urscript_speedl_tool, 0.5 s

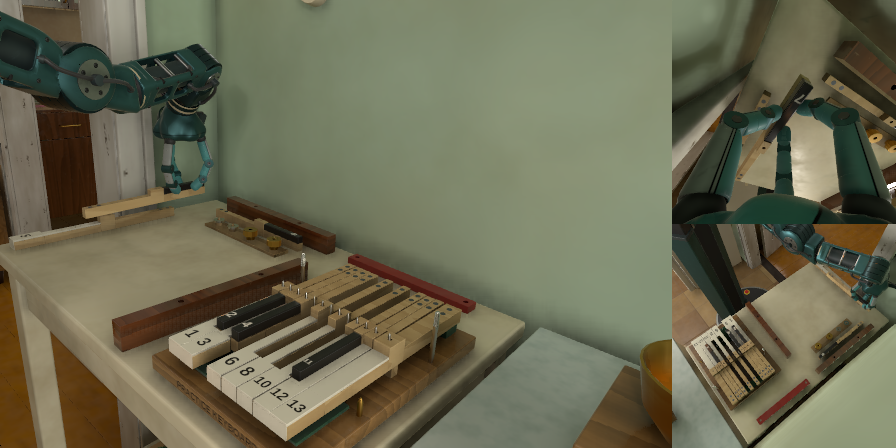R -297 286 1007, 0 100 0, 75 0 -66, 23, tips 0 -11 153, 21 12 153, -21 12 153. Base. Camera 358, 2 33 94, 100 -6 0

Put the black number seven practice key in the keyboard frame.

speedl(in_tool([0.009, 0.031, -0.046, -0.06, 0.05, -0.39]), a=5)
rq_move(240)
set_thumb([0.000, 0.000, 0.000])
set_index([0.000, 0.000, 0.000])
set_middle([0.000, 0.000, 0.000])
set_base([0.000, 0.000, 0.000])
